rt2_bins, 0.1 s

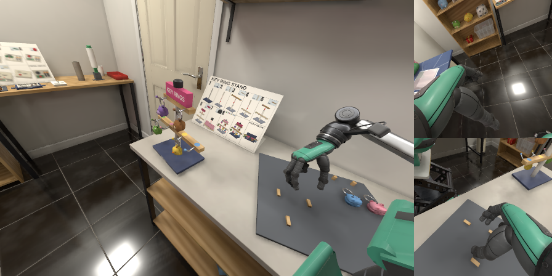R 239 -475 908, -47 16 -87, 56 82 -15, 58, tips 15 10 124, 24 83 125, 6 83 125, -10 40 66, -21 39 60. L 252 463 1118, 11 -17 -98, -82 -57 1, 96, tips 15 12 123, 21 -106 124, 4 -106 125, -13 -107 122, -28 -104 102. Base. Head -31 23. Camera 184 -48 1219, 68 -47 -56, -50 -86 12

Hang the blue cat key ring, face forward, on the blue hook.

0 120 108 127 128 122 125 102 128 128 128 128 128 128 128 128 128 128 128 128 128 128 128 128 128 128 128 128 128 0 128 128 128 128 128 128 128 128 128 128 128 128 128 128 128 128 128 128 128 128
